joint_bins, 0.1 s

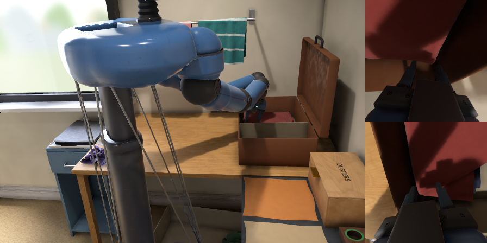R joints -35 59 34 14 -80 -19, 624 224 870, 5 32 -95, 80 -58 -16, 50. L joints 6 53 42 -27 -81 -134, 745 392 869, 17 47 -86, -80 58 16, 50. Torso joints 599. Base. Camera -346 -978 1516, 40 84 -38, 89 -45 -8

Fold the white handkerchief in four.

128 128 129 128 126 128 135 128 128 129 128 127 127 136 128 128 128 128
